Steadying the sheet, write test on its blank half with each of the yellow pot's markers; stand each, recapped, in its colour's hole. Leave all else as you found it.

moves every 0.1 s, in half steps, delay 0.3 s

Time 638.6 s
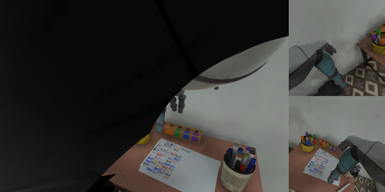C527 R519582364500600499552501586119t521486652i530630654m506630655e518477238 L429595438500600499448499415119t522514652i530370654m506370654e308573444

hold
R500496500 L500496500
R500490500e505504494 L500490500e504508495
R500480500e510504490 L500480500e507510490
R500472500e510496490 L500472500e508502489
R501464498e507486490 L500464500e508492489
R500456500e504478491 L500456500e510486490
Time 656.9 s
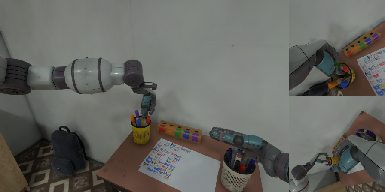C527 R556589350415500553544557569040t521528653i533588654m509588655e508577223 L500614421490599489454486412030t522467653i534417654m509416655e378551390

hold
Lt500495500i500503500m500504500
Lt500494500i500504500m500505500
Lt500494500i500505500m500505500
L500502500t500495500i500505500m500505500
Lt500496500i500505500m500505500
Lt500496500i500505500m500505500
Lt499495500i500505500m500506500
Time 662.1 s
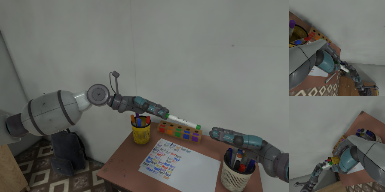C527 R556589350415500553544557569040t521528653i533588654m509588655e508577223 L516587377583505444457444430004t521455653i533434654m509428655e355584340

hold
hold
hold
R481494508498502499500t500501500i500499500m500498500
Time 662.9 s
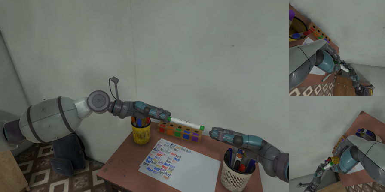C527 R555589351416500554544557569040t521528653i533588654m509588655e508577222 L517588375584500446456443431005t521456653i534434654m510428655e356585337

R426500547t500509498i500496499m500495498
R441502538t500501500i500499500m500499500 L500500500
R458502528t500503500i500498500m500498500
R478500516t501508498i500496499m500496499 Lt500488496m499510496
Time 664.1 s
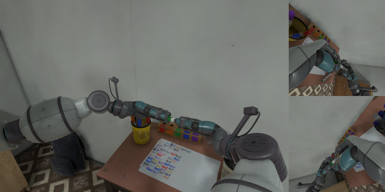C527 R531587365416502555546557568029t521534653i533582654m509583654e497583224 L517588375584500446456443431004t522455654i534433654m509428655e356585337

Rt500505500i500496500m500495500
Rt500504500m500495500 Lm500510496
Rt500504500i500496500m500495500
Rt500504500i500496500m500495500
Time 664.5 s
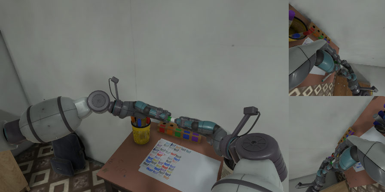C527 R531587365416502555546557568019t522539653i533579654m509578654e497583224 L517588375584500446456443431004t522455653i534433654m509428655e356585337

Rt499500500m500495500
Ri500496500m499500500 Lt499488496i499503499m499509496
Ri500496500m500501499 Lt499490497i499502499m499508496
Ri500496500
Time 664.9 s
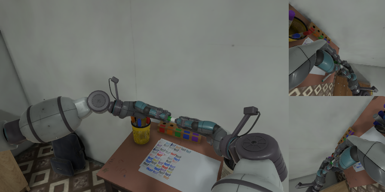C527 R531587365416502555546557568010t522543654i533574654m509572655e497583224 L517588375584500446456443431004t522455653i534433654m510427655e356585337

Ri500496500 Lm499509496
Ri500496500
Rt501504499i500500499
Rt501508498i499499499m500498499
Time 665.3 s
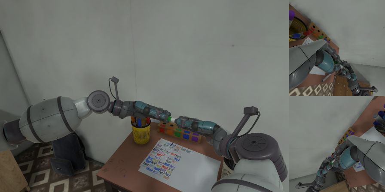C527 R531587365416502555546557568009t521542654i534570654m509573654e497583224 L517588375584500446456443431005t521455653i533433654m509427655e356585337

Rt501510497i499499499m499497499
Ri499497499
Rt501507498
Rm500496499
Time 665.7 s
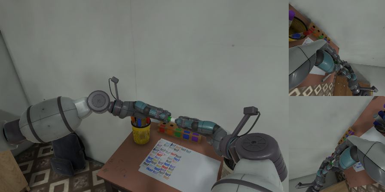C527 R531587365416502554546557568007t521544653i533570654m509573654e497583224 L517588375584500446456443431005t521455653i533433654m509428655e356585337

hold
Rt501508498i499496499 Lt498489496m500509496
Rt501513496i499493498m500494497 Lt499484495i499505498m500511495
Rt501514495i499493497m500493496 Lm500512495
R501500498t501515495i499492497m500492496 Lt499483494
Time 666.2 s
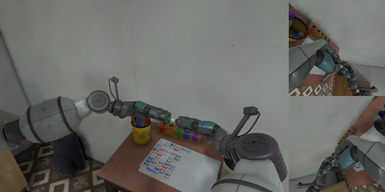C527 R531587365416502555546557568006t521545653i533570654m509572654e497583224 L517588375584500446456443431005t521455653i533433654m509428655e356585337

R504500498m499493497
R506500495i498494498 Lm499512494
R509500494t502517495i498493498m499491497 Lt499481494i498506498m499514494
R510502493t502519493i498492497m500490495 Lt500479493i498507498m498515493
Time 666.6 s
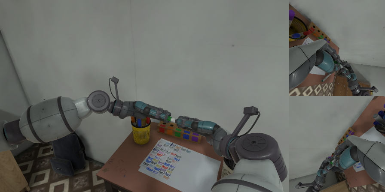C527 R531587365416502554546557568004t521545653i534568654m509572654e497583224 L517588375584500446456443431004t521455653i534433654m510428655e356585337

R513500493t503521492i498491496m500489495 Lt500477491i498508497m498516492
R514500491
R517500491t502521492i498491496m499488494
R520500487
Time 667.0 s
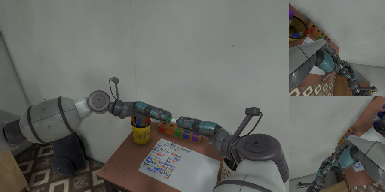C527 R532587364416502554546557568004t521546653i533568654m509572654e497582224 L517588374584500446456443431004t522455653i533433654m509428655e356586337

R516500489t501515495i499493498m499490496 Lt499484494i499505498m500513493
R520500487t501514495i499494498m499491496 Lt498485495i499504499m500512494
R528498483
R530498480t501514496
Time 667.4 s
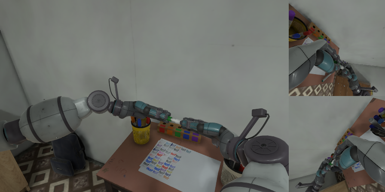C527 R535587362416502555546557568003t521546653i533568654m509572654e498582223 L517588375584500446456443431003t522454653i533434654m508428655e356585337

R527500481
R517500488
hold
hold
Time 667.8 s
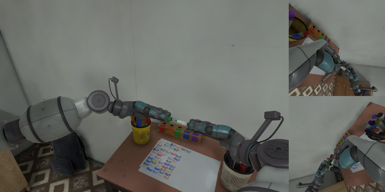C527 R541587359416502554546557568003t521546653i534567654m508572654e501581222 L517588375584500446456443431004t521455653i533434654m509428655e356585337

hold
hold
hold
R499500502
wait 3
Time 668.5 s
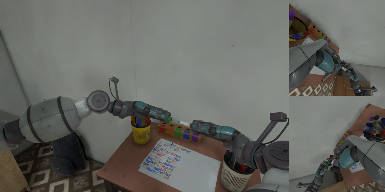C527 R542587358416502554546557568003t522546653i534567654m508572654e502580222 L517588375584500446456443431004t521455653i533434654m509428655e356585337

R503504502500498497500t500513495 L500504500502500501500i499503498m499511495
R506506505500494490500t500512496i498495498 L501512498503500502500t499486495
R512510511500490480500t500511496m500492496 L503520500508498503500t499486496i499502499m500510496
R517514518499486474500t500510497i499496499 L504528498511498506500t499487496
R520516520499484469500t500511497 L504534498512498507500t499488496
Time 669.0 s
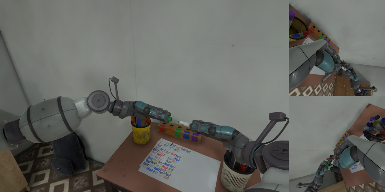C527 R542587358416503554546557568003t521546653i534567654m508572654e502580222 L517588375584501446456443431004t521455653i533434654m509428655e356585337

R520518520500484467500t500513496i499495498 L504536498511498508500
R518518519500484467500t500514495i498494498m500491496 L504534498511498508500m499510495
R517518521498484466500t500515495 L504534498512498507500
R514516521498484466500 L503534500512498507500
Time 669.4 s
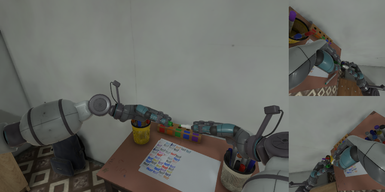C527 R545591361413518546548548573004t521546653i534567654m509572654e509577227 L517594375585507447459446426005t521455653i533433654m510427655e356586335

R511518521500482467500 L503536500512498507500
R510520520500482467500 L504534498512498507500
R510518520500484467500t500512496i499495498m499492496 L504534498514498508500
R508518519500484467500t500514495i499494498m499491496 L504534498514498508500
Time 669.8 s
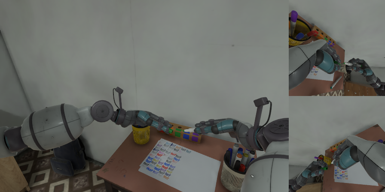C527 R548596365415539535549536579003t521546653i533567654m509572654e515573232 L518602374584517449462451422004t521455653i533434654m509428655e358587333

R508520519500484467500t500512496i499495498 L504536498512498507500e507504490
R508520519498484466500t499511497i499496499m500492497 L505536496512498507500t499489496i500502499
R505520519498482466500t499510497 L504536498511498508500
R504522518500482467500t499509497i499497499m500493497 L504534498511498508500t499489497
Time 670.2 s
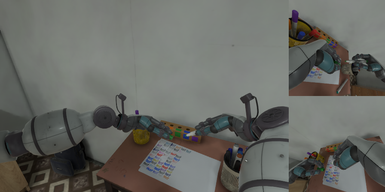C527 R551601369423559525546525585003t521546653i534567654m509572654e520570237 L519610374584526452466457417004t521455653i533434654m509428655e360588330

R502524517500484467500 L504536498514498508500
R499526514500484467500t500511496i499496498m499492496 L505536496514498508500e506502495
R499524517500482467500t499510497i499497499m500493497 L505534496512498507500e502498507
R499526517500482467500 L504534501512498507500t499487496m499511495e506500499
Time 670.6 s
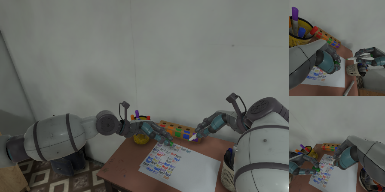C527 R553606373437576515539515591004t521545653i534567654m509572654e523567241 L520618374583535456469462413004t521456653i534434654m509428655e362589328

R499526517500484467500i499497499m500493497 L504536498512498507500e512504484
R496532512500484467500 L505538496512498507500t499486496
R497528513503482467500 L505534496512498507500
R496530512500482467500 L504534498511498508500t499485495i499503499m499512494
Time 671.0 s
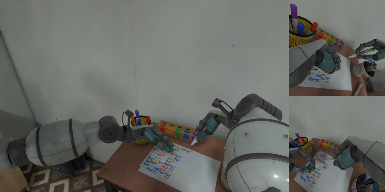C527 R554612376455589508529506595004t521545653i534567654m509572654e524566244 L521626374581543460472469409004t521456653i534434654m509428655e363589327

R496534512500484467500 L502532497510498507500
R496534512501484468500 L503528500
R497536510500484470500 L501522498504498501500i499504499
R497536508500488477500 L502516501
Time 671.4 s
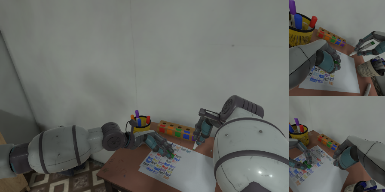C527 R554619378477597504518500598004t521545653i534567654m509572654e524566245 L521634373579551465474476407004t521455653i534434654m509428655e367590322

R496534505499492484500 L500516500t500484495m500513494
R499528502 L499512502
R499518502500498497500 L500508500
R500510500 Lm499512495
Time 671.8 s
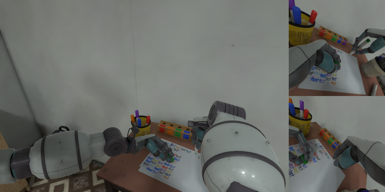C527 R554627381497600503507497600004t520545653i534567654m509572654e523567245 L522639373578553468476478405004t521455653i534434654m508428655e369591319

Rt501509497
R500500500
hold
L499502502t499485495
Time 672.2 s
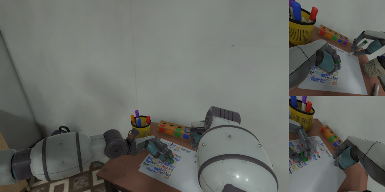C527 R554631381501600502504498600004t520545653i534567654m509572654e522568246 L522641373578553468476479405004t521455653i534434654m510428655e369591319

L497510500t499487496i499502499m499511495
L494518498497502500500t499488496
L494516498t499489496m499510495
L499506502t499490497
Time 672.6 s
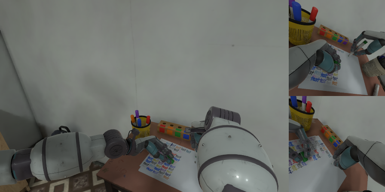C527 R554631381501600502504497600004t520545653i534567654m509572654e522568246 L522641373578553468476479405004t521455653i534434654m509427655e369591319

L500502500i499501500m500509496
Lt501489497i499503499m500507498
Rt502510497
hold
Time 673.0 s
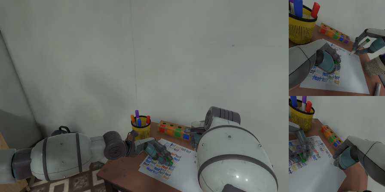C527 R554631381501600502504497600004t520545653i534567654m509572654e522568246 L521644373578553467475477406004t521455653i534433654m509428655e368590321

R499502502 Lt500492498i500502499m499507497
R501510506 L500504500
R501516508501500498500
R502514507 L500506500
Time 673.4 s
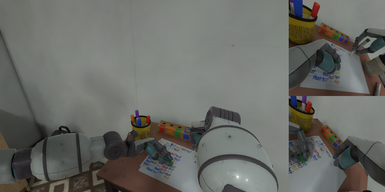C527 R554631381501600502504497600004t521545653i534567654m509572654e522568246 L521644373578553467475477406005t522455653i533433654m509427656e368590321

R500508503 Lt500490497
Ri499495498m500493496 Li499503499m500507497
Rt502512497m499492496 Lt501489497
R503506500t502513496i498494498m499491496
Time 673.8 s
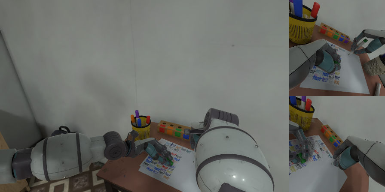C527 R554633382502600503504497600004t521545653i534567654m509571654e521568248 L521644373578553467475478406005t522456654i534433654m509428655e369590321

Rt502514496 L500504500
R504506498
R510504493i499493497
R518502489
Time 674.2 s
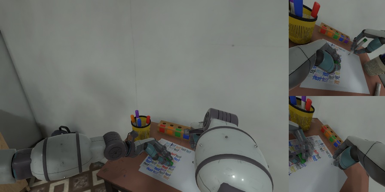C527 R554634382502600503504497600003t521546653i534567654m508571653e521568248 L521644373578553467475478406004t522455654i534433654m509428655e369590321

R516498492
R506494499
R500494510
R501496518t501509497i498496498m500494497
